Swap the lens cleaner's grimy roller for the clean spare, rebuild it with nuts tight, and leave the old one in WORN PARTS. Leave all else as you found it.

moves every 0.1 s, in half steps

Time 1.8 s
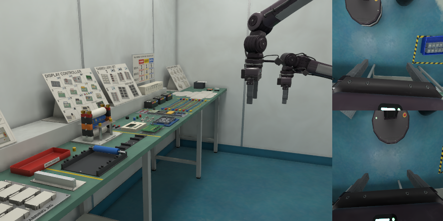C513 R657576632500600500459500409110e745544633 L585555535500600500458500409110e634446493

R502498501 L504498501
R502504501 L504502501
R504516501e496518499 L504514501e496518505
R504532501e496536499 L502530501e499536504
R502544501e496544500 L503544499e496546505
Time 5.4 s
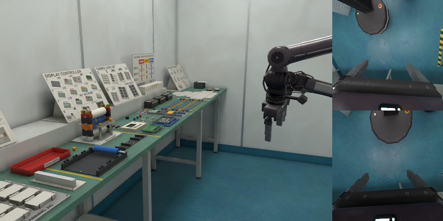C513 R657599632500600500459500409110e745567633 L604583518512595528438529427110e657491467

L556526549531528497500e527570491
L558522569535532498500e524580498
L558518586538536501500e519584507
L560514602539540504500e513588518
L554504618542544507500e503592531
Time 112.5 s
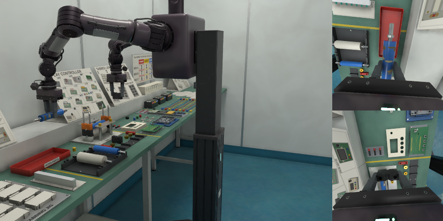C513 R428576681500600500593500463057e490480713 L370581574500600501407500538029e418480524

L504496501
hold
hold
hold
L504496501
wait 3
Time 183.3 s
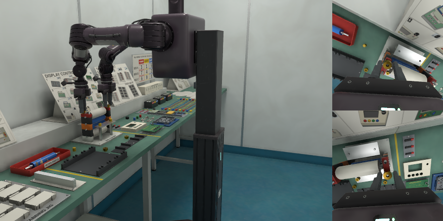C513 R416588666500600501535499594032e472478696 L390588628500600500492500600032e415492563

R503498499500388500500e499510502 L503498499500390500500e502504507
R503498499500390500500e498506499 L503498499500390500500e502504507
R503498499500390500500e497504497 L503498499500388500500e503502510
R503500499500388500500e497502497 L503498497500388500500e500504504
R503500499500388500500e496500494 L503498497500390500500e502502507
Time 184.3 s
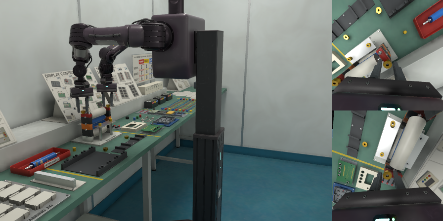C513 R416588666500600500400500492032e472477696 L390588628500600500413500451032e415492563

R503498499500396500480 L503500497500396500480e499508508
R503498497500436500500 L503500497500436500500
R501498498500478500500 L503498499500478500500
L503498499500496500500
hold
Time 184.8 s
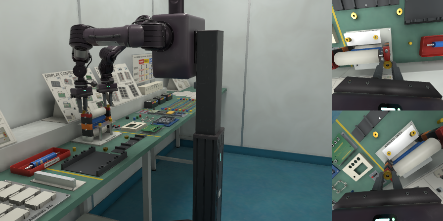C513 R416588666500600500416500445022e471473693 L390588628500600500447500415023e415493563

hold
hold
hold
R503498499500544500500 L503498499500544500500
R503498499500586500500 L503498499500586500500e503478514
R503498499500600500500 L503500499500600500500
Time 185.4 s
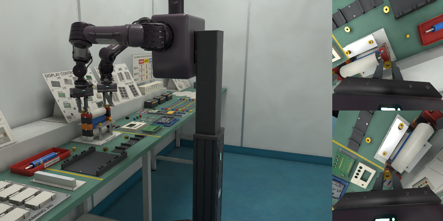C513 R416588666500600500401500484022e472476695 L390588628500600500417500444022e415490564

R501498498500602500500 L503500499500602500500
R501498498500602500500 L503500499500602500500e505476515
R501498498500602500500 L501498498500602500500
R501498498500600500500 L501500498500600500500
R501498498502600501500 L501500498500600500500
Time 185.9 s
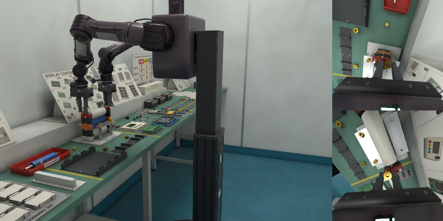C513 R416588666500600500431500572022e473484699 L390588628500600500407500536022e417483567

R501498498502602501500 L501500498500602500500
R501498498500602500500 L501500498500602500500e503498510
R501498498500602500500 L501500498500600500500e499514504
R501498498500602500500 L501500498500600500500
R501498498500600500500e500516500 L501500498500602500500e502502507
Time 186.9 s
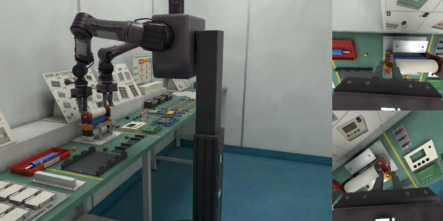C513 R416588666500600500580500560022e475491702 L390588628500600500548500588022e417482568

R503498499500536500500 L500498500500536500500
R503498499500516500500
hold
L503500497502504501500
hold
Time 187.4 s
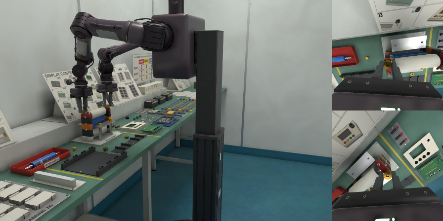C513 R416588666500600500586500551023e475491702 L390588628500600500556500583023e417481568

hold
hold
hold
R503498499500504500510 L503500499500502500510
R503498499500504500507 L503500499500502500507
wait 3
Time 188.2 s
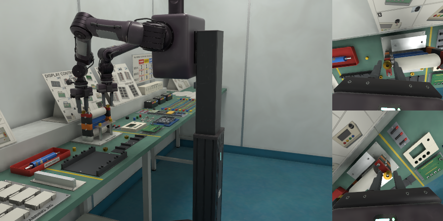C513 R416588666500600500586500550030e475491702 L390588628500600500557500582032e417481568

hold
R501492498 L501490496
R501480498e496484494 L501478496
R507468494502498501500e499468497 L507468494
R518462487502494501500e504464501 L518462487
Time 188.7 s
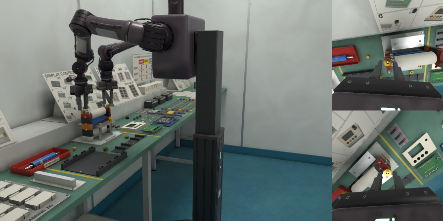C513 R417583666500600500586500551030e475488702 L391583628500600500557500582030e417479566

R534470478500488500503e507476505 L532468478500498500500
R552488468500480500500e511490511 L548486464500494500500
R565504458500472500500 L562498453500492500503
R572516450500468500500 L572502446500492500500
R572534450501466498500 L576510441500492500500
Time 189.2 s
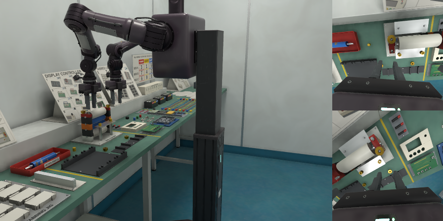C513 R432583655500600500572500570033e478485705 L406581616500600500552500585030e416474554

R562556455501464498500 L576522441500492500500e497506456
R544576461500466500500 L568540444498490499500e496516466
R530588471500470500500 L553558449498490499500e493532478
R521590478498472499500 L538574456501490498500e491556478
R520590480498472499500 L527584463501490498500e491574478
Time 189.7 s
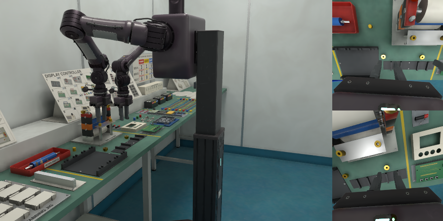C513 R442603647501600500550499587033e474495701 L420594604500600500545500589033e414481544

R518578481499476502500 L521588467500490500500e494588476
R514556486499484502500 L516586470500490500500e501580481
R511530493500490500500 L514574473500492500500e502556490
R508512496 L511554481e502534501
L508530490499498502500
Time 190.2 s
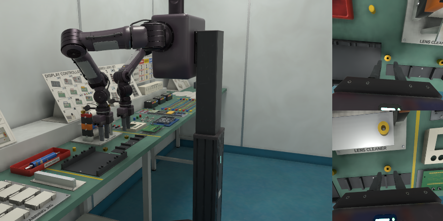C513 R445617644501600500537500593033e472503697 L424615596501600500538500592033e414499539

L503510497
hold
hold
L502498501
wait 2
L501498503
hold
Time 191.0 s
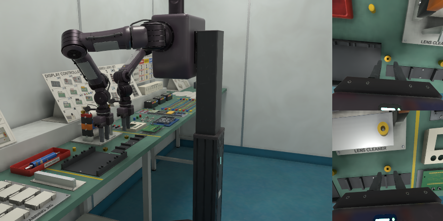C513 R445617644501600500537500593033e472503697 L424617596500600500538500593033e414500540

hold
hold
R500512500 L503512499
R500526500 L503528499e503526499
R503540499499500502500 L502540501e506542496
R502548501 L502548501502498501500
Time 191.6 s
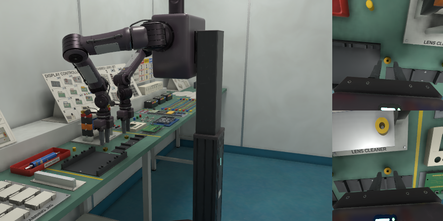C513 R444622644500600500538500593033e471506696 L424622596500600500538500593033e415505540

R502542501 L503542499
R503528499 L503528499500500500500
R503514499 L502512501
hold
hold
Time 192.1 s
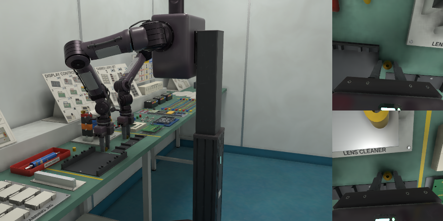C513 R444629644500600500537500593033e471511694 L424629596500600500537500593033e416510541

R503498499500500500479 L503500499500500500479
hold
hold
hold
hold
hold
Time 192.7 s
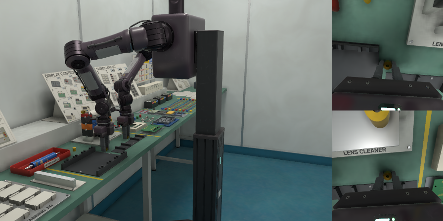C513 R444629644500600500537500593022e471511694 L424629596500600500537500593022e416510541

hold
hold
R502476501 L502476501
R502448501500498500500e496462509 L500452500500498500500
R499420504500484500500 L499424504500484500500
R497406507500464500500 L500408506500468500500
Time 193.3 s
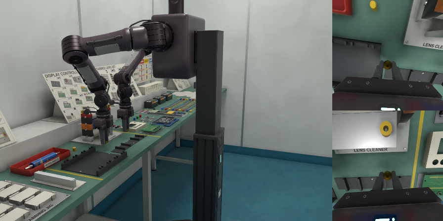C513 R444616645500600500529500596022e471503696 L424617597500600500529500596022e415505538

R491410512500438500500 L497416514500442500500
R487424517502416501500 L493434519500418500500e500486496
R485432518500406500500 L490444522500408500500e499490504
R485436518501404498500 L490446522498406499500e497490507
R487436518501402498500 L492446522499406497500e498492506
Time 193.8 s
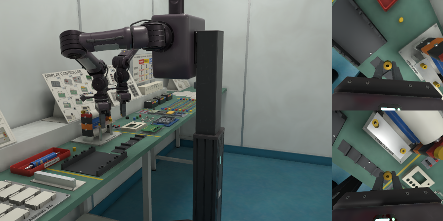C513 R440596649500600500450500586022e472483698 L421599602500600500453500588022e415499535

R486434520500402500500 L492444522500406500500e498492510
R482436521500404500500 L492446521500406500500e496474516
R472442524500404500500e512458496 L492446522500406500500e495452524
R454454532500404500500e511486506 L489448524500406500500e496446528
R435466542500406500500e501502503 L484454526500406500500e499446532
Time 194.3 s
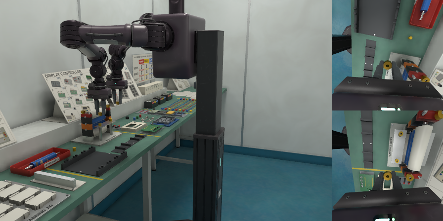C513 R430581657500600500401500513022e476470698 L418585608500600501402500518022e414490539

R420480549500412500500e488512491 L473462533500406500500e500460534
R413492551500420500500e475510476 L463472537501406498500e504468540
R419498545500432500500 L452482542501406498500e500488545
R434502535501444503500 L447490544500408500500e501496554
R457516522501462503500 L450498543500418500500e503496555
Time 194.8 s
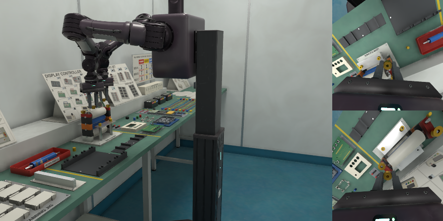C513 R409580669500600500413500450022e471471692 L405580620501600500423500436022e414483550

R480526514501480503500 L454500538499430502500e504508553
R496516505 L471512527499452502500e501522537
R502504501500498500500 L486526514502474501500e500522522
L496520505502490501500e501518515
Le500510506
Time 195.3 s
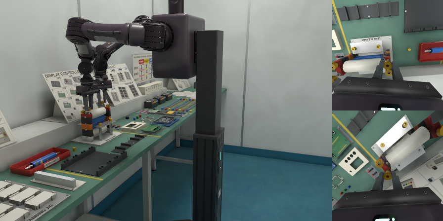C513 R407584670500600500416500445022e469473690 L399584625500600500447500415022e414486558

hold
hold
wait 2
R503500499 L503500499
R504502500 L503502499500498500500
R504506500 L503506499
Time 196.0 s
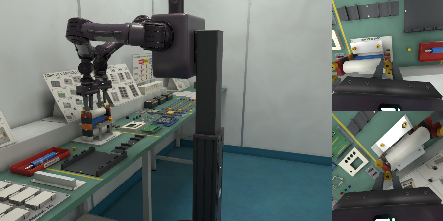C513 R407584670500600500416500445022e469473690 L399584625500600500447500415022e414487558

R503508499 L503508499
R503510499 L503510499
R503510499 L501510498
R503510499 L503510499
R502508501 L503508499
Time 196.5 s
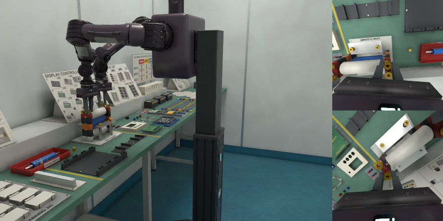C513 R407587670500600500416500445022e468475690 L399587625500600500447500415022e414488558

R502504501
L502502501
hold
hold
R503502499500548500500 L502502501500548500500
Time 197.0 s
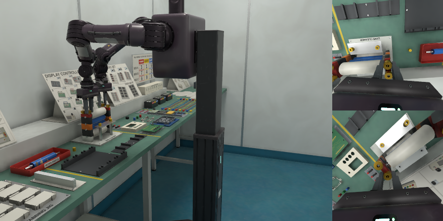C513 R407588670500600500416500445022e468476690 L399588625500600500447500415022e414489558

R503502499500594500500 L502502501500594500500e504476517
R503502499500610500500 L502502501500610500500
R502502501500612500500 L502502501500612500500
R502502501500612500500 L503502499500614500500e507472520
R502502501500612500500 L501502498500614500500
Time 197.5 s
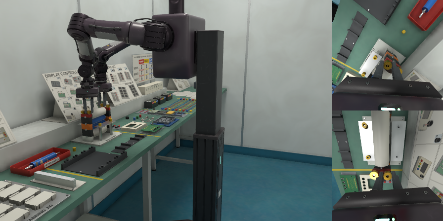C513 R407588670500600500408500539022e469484694 L399588625500600500400500496022e416481562

R502502501500614500500 L501502498500612500500
R502502501500614500500 L501502498500612500500e502500507
R502502501500612500500 L501502498502612501500e499508502
R502502501500612500500 L501502498502612501500e499506502
R502502501500612500500e500516500 L501502498499612502500e500506506
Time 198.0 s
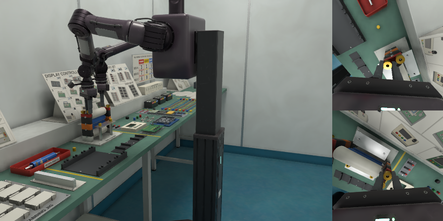C513 R407588670500600500489500599022e471491697 L399588625500600500448500585022e416479563

R502502501500612500500e499508497 L500502500500612500500e500506506
R502502501500612500500e497504497 L500502500502612501500e500504504
R503502499500612500500e497504497 L500502500502612501500e499506502
R503502499500612500500e497504497 L500502500500612500500e499506502
R503502499500612500500e497502497 L500502500502612501500e500502504
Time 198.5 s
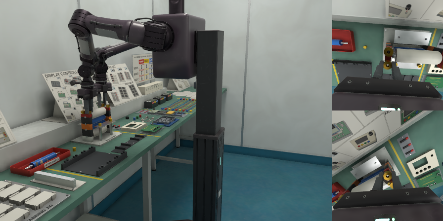C513 R407588670500600500574500567022e471492697 L399588625500600500539500592022e416479563

R503502499500612500500e497504497 L500502500502612501500e500502504
R503500499500614500500e498502495 L500502500500612500500e499506502
R503500499500614500500e497506497 L500502500500612500500e500504504
R503500499500612500500e496504494 L500502500502612501500e500504504
R503500499500610500500e496502494 L500502500502612501500e499504502
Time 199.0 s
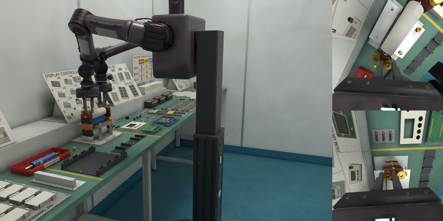C513 R407588670500600500591500457022e471492698 L399588625500600500600500500022e417478563

R503500499500610500500e496504494 L500500500500612500500e500504504
R503500499500612500500e496502494 L500500500500612500500e500504504
R503500499500612500500e495506496 L500500500500612500500
R503500499500610500500e496502494 L500500500500610500500
R503500499500604500510 L502500501500604500510
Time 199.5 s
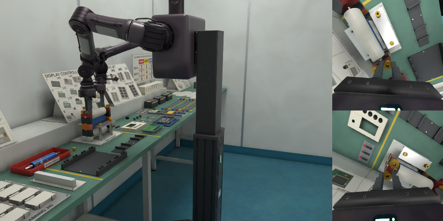C513 R407588670500600500508500400022e471492698 L399588625500600500550500413022e418475565

R503500499500564500508 L502500501500566500508
R503500499500522500500
R503500499500504500500
L500500500500500500500
hold
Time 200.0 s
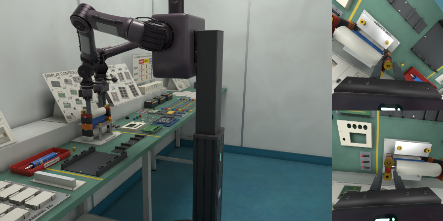C513 R407588670500600500479500402030e471494698 L399588625500600500523500403030e419473567

R503494499500498500500e492492493 L503496497500498500500
R503484499500488500500e493474491 L503484497500488500500
R501474498500472500500e494466493 L503474497500474500500
R501480498500440500500e495468492 L503480499500440500500
R503494497500410500500e493474489 L503494497500408500500
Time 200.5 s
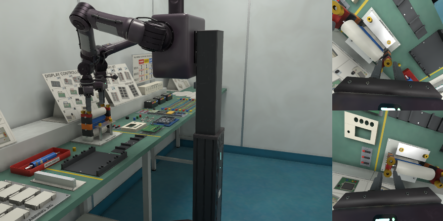C513 R407585670500600500504500400030e471487697 L399584625500600500546500411030e418473565

R503498499500396500500 L503500497500396500500
R500498500500394500500 L500500500500394500500
R503500499500394500500 L501500498500394500500
R503498499500392500500 L503498499500394500500
R503498499502392501500 L503498499500394500500
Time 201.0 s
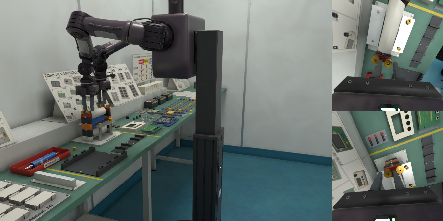C513 R407585670500600500586499449030e470481695 L399585625500600500600500491030e415481560

R503498499499394502500 L503498499500392500500
R504498500500394500500e498496495 L503500499500392500500
R504498500500394500500e495510496 L503500499500394500500
R503500499500394500500e495506496 L503498499499394502500e502518501
R502500501500394500500e496504494 L503498499499394502500e500504506
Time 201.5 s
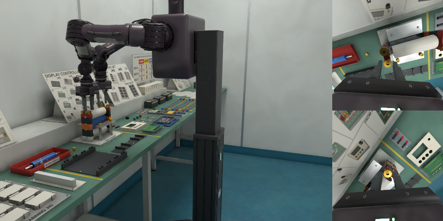C513 R407585670500600500588500547030e470479694 L399585625500600500560500580030e414488557

R503498499500392500500e496504494 L503498499500394500500e501498509
R503498499500392500500e496502494 L503498499500392500500e500502506
R503498499499394502500e496502494 L503498499500392500500e500502506
R503498499499394502500e497504497 L503500499500394500500e500504504
R503498499500392500500e496504494 L503498499500394500500e500500506
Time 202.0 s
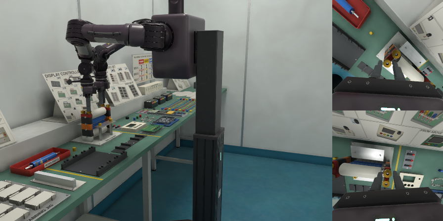C513 R407585670500600500507500600030e470479694 L399585625500600500464500593030e414488558

R503498499500392500500e494504493 L503498499500392500500e500504504
R503498499500394500500e495508496 L503498499500392500500e502502507
R503500499500394500500 L501500496500394500500e500506504
R503500499500392500500e496502494 L503498499500394500500e502502507
R503498499499392502500e498510499 L503498499500392500500e499502508
